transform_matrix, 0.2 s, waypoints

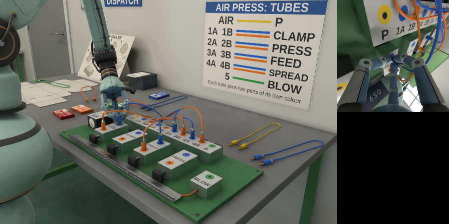R 290 -130 56, -40 -57 -72, -53 -50 69, 8, tips 0 -13 146, 12 3 145, -7 7 144. Base. Camera -382 -778 406, 78 52 -34, 55 -83 0
matrix: 0.748 -0.531 -0.400 0.290 -0.656 -0.496 -0.569 -0.130 0.104 0.687 -0.719 0.056; gripper: 0.008; thumb: 0.000 -0.013 0.146; index: 0.012 0.003 0.145; middle: -0.007 0.007 0.144
base: 0.000 0.000 0.000

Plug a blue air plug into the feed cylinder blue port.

matrix: 0.748 -0.531 -0.398 0.290 -0.656 -0.500 -0.565 -0.130 0.101 0.684 -0.722 0.053; gripper: 0.000; thumb: 0.000 -0.018 0.148; index: 0.000 0.000 0.139; middle: 0.003 0.000 0.138
